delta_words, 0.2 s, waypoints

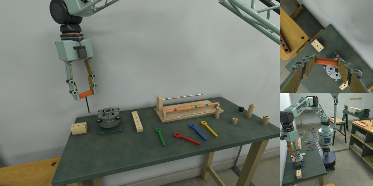R -280 250 605, 0 100 0, 62 0 78, 73. Base. Camera 1325, -2 40 92, 100 4 0

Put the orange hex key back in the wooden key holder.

R left 9 down 6 near 4 ccw 20 close 9 B500500500
